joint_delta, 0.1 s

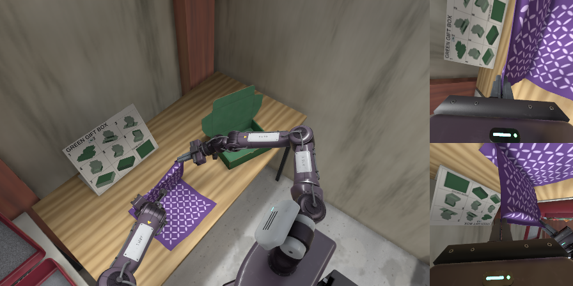R joints 101 61 -121 91 -5 17 -104, 665 -212 999, 62 64 -45, -76 62 -16, 2. L joints 113 24 -125 100 -38 -28 76, 650 59 987, 76 -14 -64, -65 -16 -74, 2. Torso joints 708. Base. Camera 53 302 2073, 39 -50 -77, -78 -63 1

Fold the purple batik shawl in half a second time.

R502521478536499489453499 L489504493533498472516501 T499 B500500500
